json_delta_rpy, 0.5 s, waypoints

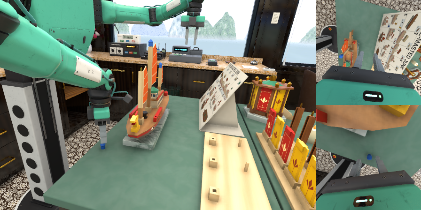R 349 -160 850, 0 0 -100, 54 -84 0, 45. L 586 318 1168, 0 0 -100, 100 3 0, 30. Base. Camera 667 -662 1200, -22 91 -36, 97 25 4

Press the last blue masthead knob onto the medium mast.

{"right": {"position": {"x": 0.0, "y": -3.7, "z": -26.4}}, "left": {"position": {"x": 0.1, "y": -0.3, "z": 0.1}, "rotation": {"roll": 0.0, "pitch": 0.1, "yaw": 0.0}}, "base": {"forward": -0.2, "left": -0.2, "turn_left": 0.0}}
